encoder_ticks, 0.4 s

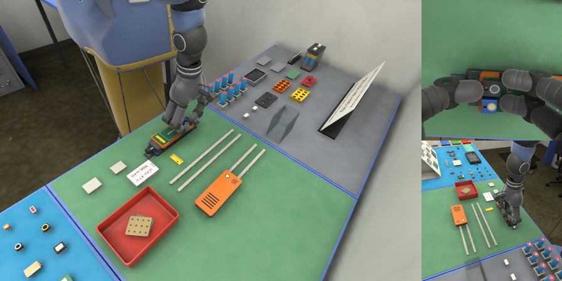R joints 119 31 -120 138 -63 7 -88, 506 -118 837, -1 -1 -100, 17 -99 1, 18, tips 0 -21 158, 15 20 160, -15 20 160. Torso joints 559. Camera 908 -416 1325, -47 47 -75, 64 76 8
3402,2396,678,3619,1331,2124,1052,18,0,-21,158,15,20,160,-15,20,160,559

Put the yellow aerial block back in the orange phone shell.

3424,2406,679,3620,1330,2147,1043,22,0,-22,158,15,22,161,-15,22,160,557
